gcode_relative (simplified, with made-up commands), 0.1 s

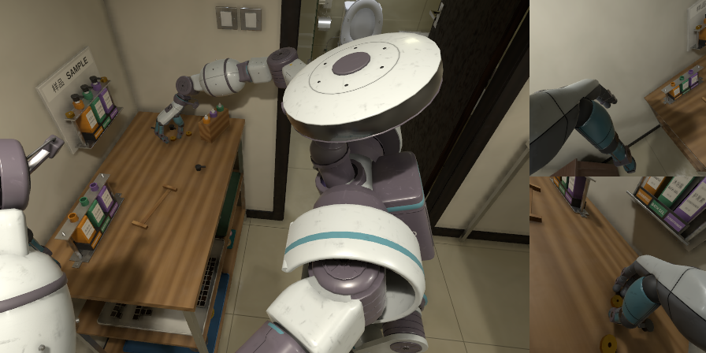R 801 -581 840, 0 0 -100, 81 58 0, 37, tips 22 31 152, 33 88 154, 9 88 154. L 607 308 1306, 0 0 -100, -100 0 0, 119, tips 21 14 152, 30 -130 154, 6 -130 154. Base. Camera 157 497 1761, 14 -70 -70, -98 -20 1

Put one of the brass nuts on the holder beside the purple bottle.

T1 G91 G1 X0.7 Y0.1 Z0.7 A0.0 B0.0 C0.0 S20.3
T1 M100 (thumb) 0.5 3.4 -0.4
T1 M100 (index) -0.4 -2.0 -0.1
T1 M100 (middle) 0.1 -1.5 0.1
